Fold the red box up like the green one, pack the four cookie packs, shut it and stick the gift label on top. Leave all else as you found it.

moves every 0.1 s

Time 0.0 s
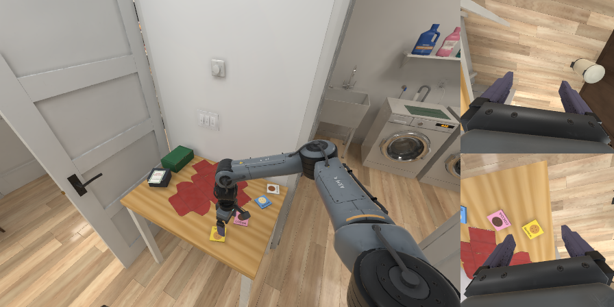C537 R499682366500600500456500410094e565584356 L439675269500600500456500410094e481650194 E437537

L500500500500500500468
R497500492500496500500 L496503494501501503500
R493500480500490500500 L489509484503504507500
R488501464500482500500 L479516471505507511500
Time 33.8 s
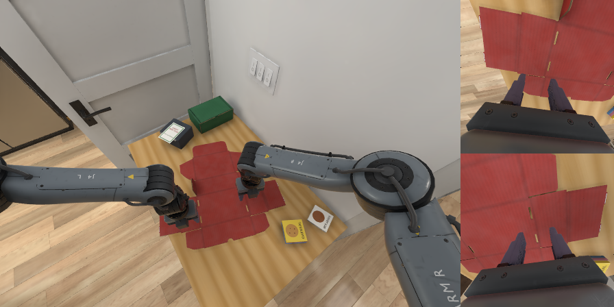C555 R520680326500600499597500524049e568570286 L466675296507600503597492524055e401566282 E504555

L502511463499500499500e497507499
L501515476
L500511488
L500504496
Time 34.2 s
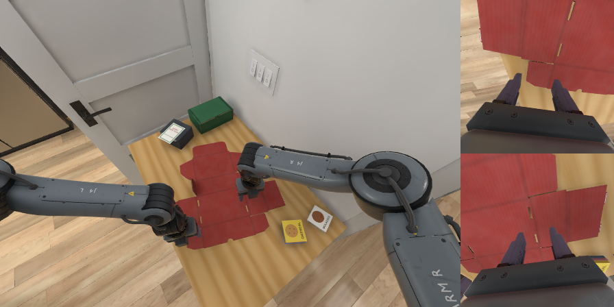C555 R520681326500600499597500524049e568571286 L467680287508600502597492524062e399570281 E504555

hold
hold
hold
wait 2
L501500501
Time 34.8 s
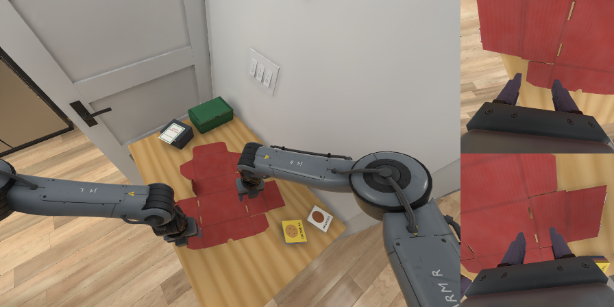C555 R520681326500600499597500524049e568571286 L467680287508600502597492524062e400570281 E504555

hold
hold
hold
R499509501 L500506499
R498517502500499500500 L500512498500499500500
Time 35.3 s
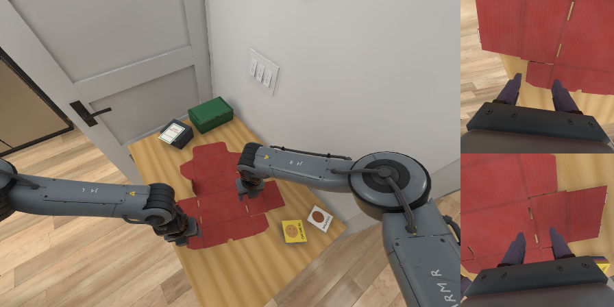C555 R520682326500600499597500524049e567572286 L467681287508600502597492524062e400571281 E504555

R499520500 L500515498
R499518500 L500515500
R500516500 L500513501
R500512500 L500510500
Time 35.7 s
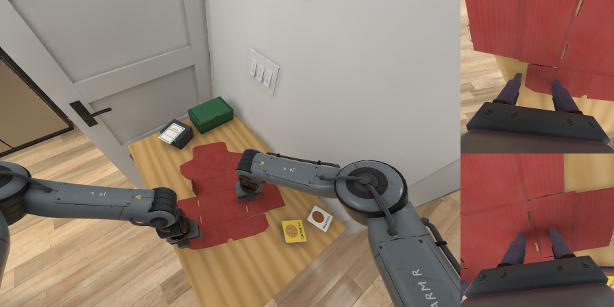C555 R520690326500600499597500525049e564577286 L467688287508600502596492525062e401575282 E504555

R500508500 L500507500
R500505501 L500505500
R500507501
R500508501
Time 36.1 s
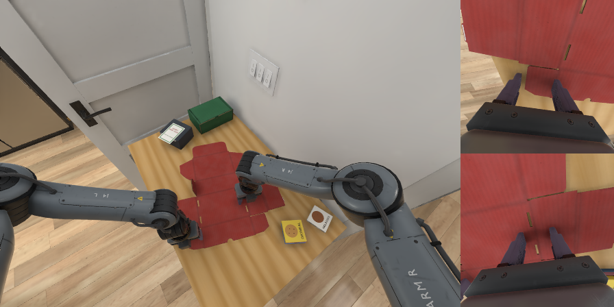C555 R520692326500600499597500525049e564579285 L467690287508600502596492525062e401577282 E504555

R500509501
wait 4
L499499500
hold
L499499500
hold
hold
L500505501
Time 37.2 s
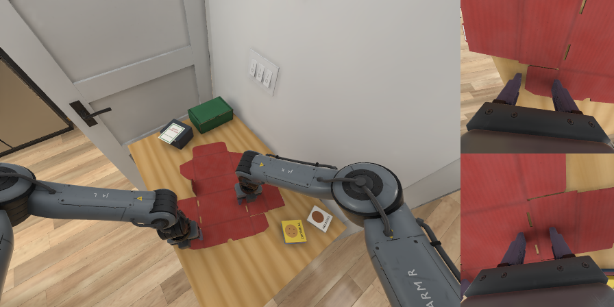C555 R520692326500600499597500525049e564579285 L467690287508600502596492525062e401577282 E504555

L501509501
L505507501
L508503502
L509502502
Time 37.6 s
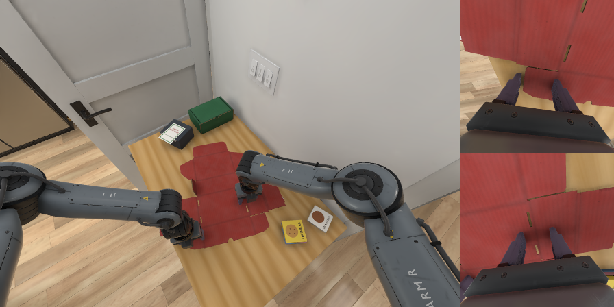C555 R520692326500600499597500525049e564579285 L468692288506600501596494526064e404578283 E504555

R500509500 L508501502
L506497501
L504493500e499494500
L504488501
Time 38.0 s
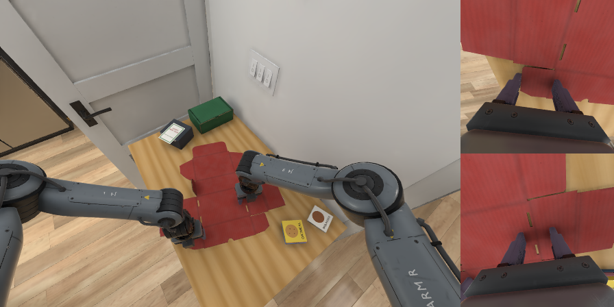C555 R520691326500600499597500525049e564578285 L469690288507600501597493525063e405577283 E504555

L506485502
L509482503
L513480503
L518481505501500498500
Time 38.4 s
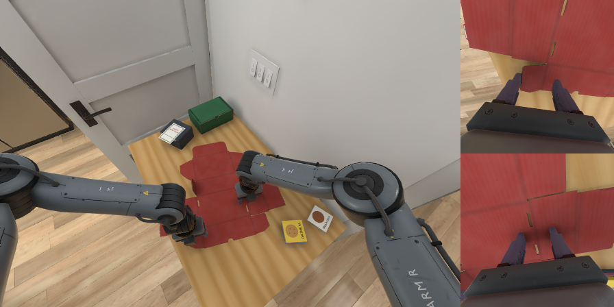C555 R520691327500600499597500526049e564578285 L472682289507600501596493525064e406573284 E504555

L522483506501500497500
L527487507502500495500
L531492508502500495500
L532501508502501494500e515502506
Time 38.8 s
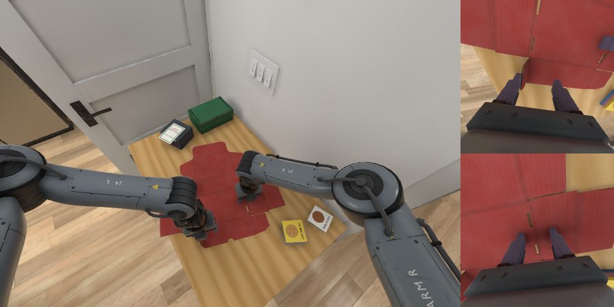C555 R520692327500600499597500526049e564578285 L484675292511599503596489526062e411570286 E504555

L530510507502501494500
L523519506502500495500
L518525504501500495500
L512527502501501495500
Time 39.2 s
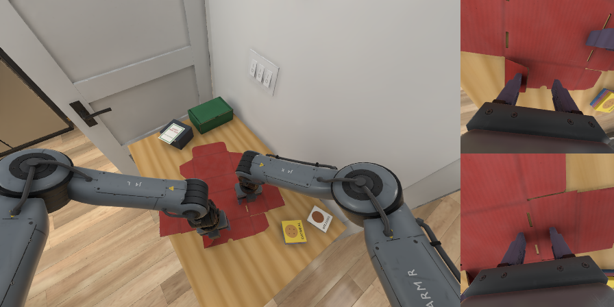C555 R520692327500600499597500526049e564579285 L494683294517598504595482525062e418575288 E504555

L508524502501501496500
L503515501501500498500
L500502500
L495485499500500501500
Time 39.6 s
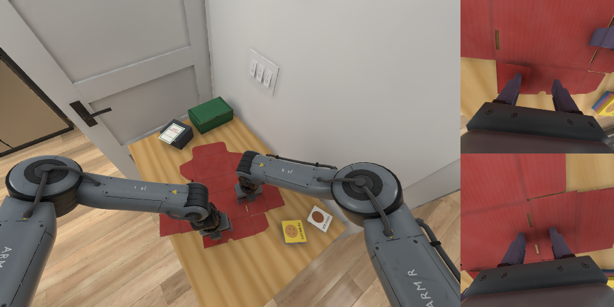C555 R520692327500600499597500526049e564579285 L495687295519598505595480525062e418580288 E504555

L488471498499500503500
L470468501499500503500
L452473506499500502500e460474487
L441483513499500503500e456477482
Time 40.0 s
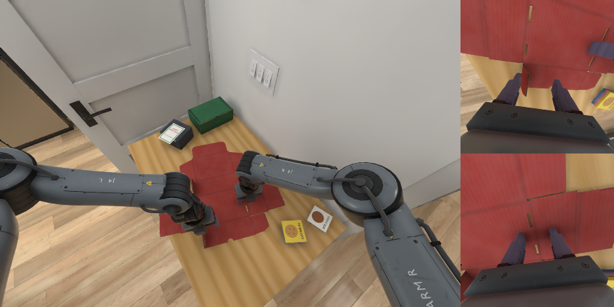C555 R520692327500600499597500526049e564579285 L479675296516599504595484525062e408570285 E504555

L440494519499500503500
L438503519499500503500
L437509516499500503500
L438517510499500503500e467511476
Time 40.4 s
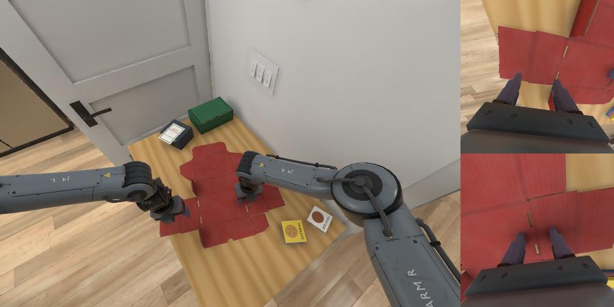C555 R520692327500600499597500526049e564579285 L452676304511599503596488525062e390567275 E504555

L444524505500500503500e473516478
L461532502500500503500
L479535502
L492524501500500501500e501515500
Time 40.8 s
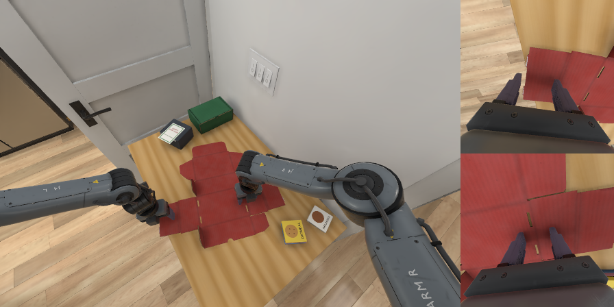C555 R520691327500600499597500526049e564578285 L437690305508600502596491525062e383574269 E504555

hold
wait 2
L500500499
hold
L500501499
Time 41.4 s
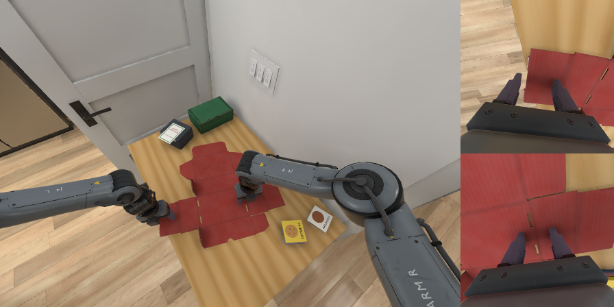C555 R520691327500600499597500526049e564578285 L437690305508600502596492525062e383576269 E504555

L500501499
hold
L500500499
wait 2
L501504499
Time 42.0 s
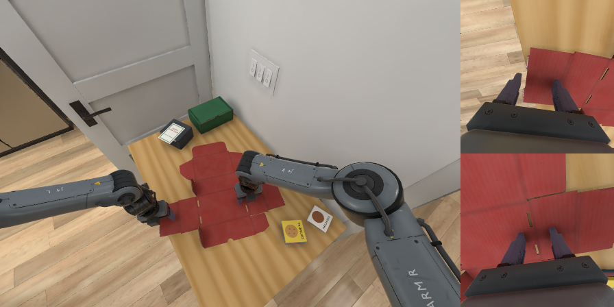C555 R520691327500600499597500526049e564578285 L438690305508600502596492525062e384576269 E504555

L503508499500499500500
L506506501
L508501502
L508501502
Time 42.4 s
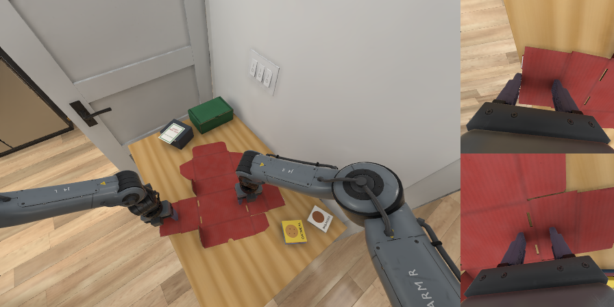C555 R520691327500600499597500526049e564578285 L440692305508600502596492526063e385577271 E504555

L504500500
L504496500
L504492500
L505487501
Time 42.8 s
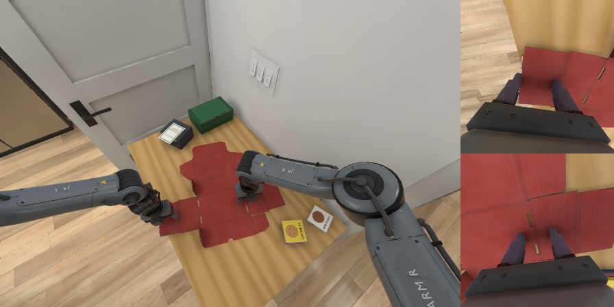C555 R520691327500600499597500526049e564578285 L440690305507600502596493526063e386576271 E504555

L507483502
L512479503
L517476504
L524475506
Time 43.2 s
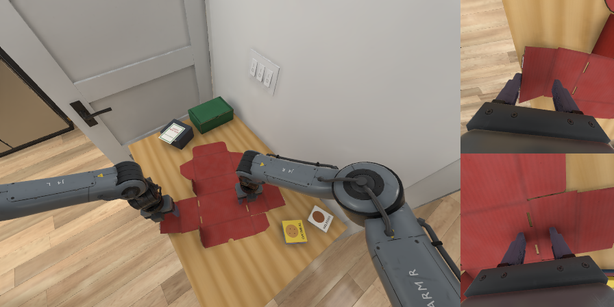C555 R520691327500600499597500526049e564578285 L444680306506600502596494527064e386572271 E504555

L530479507
L535485508
L535492508e525496519
L534500508
